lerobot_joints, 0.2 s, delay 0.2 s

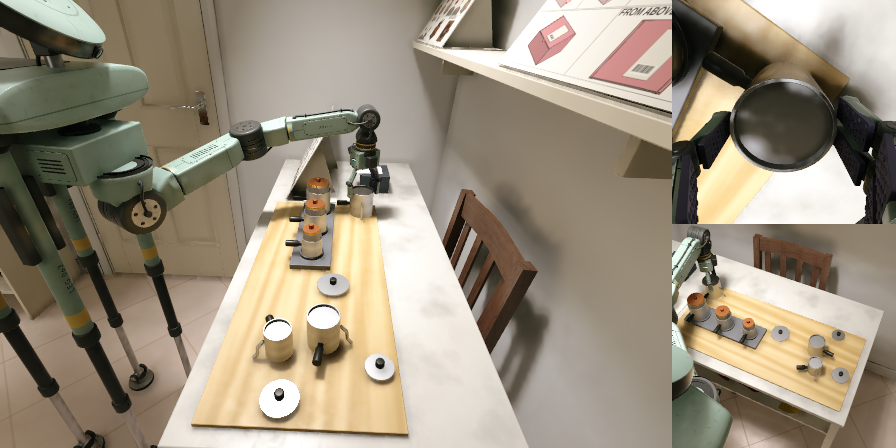R joints -67 103 89 52 -99 -99 62, 734 423 91, 0 0 -100, 75 66 0, 86. Torso joints 557. Base. Camera 809 -613 584, -13 85 -52, 99 17 3
{"j1.pos": -66.6, "j2.pos": 102.8, "j3.pos": 88.5, "j4.pos": 52.4, "j5.pos": -99.4, "j6.pos": -99.0, "j7.pos": 62.3, "grip.pos": 71, "t1.pos": 556.6, "forward.pos": 0.0, "left.pos": 0.0, "turn_left.pos": 0.0}

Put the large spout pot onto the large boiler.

{"j1.pos": -66.9, "j2.pos": 102.6, "j3.pos": 88.5, "j4.pos": 52.8, "j5.pos": -99.3, "j6.pos": -98.8, "j7.pos": 62.1, "grip.pos": 57, "t1.pos": 556.6, "forward.pos": 0.0, "left.pos": -0.1, "turn_left.pos": 0.0}
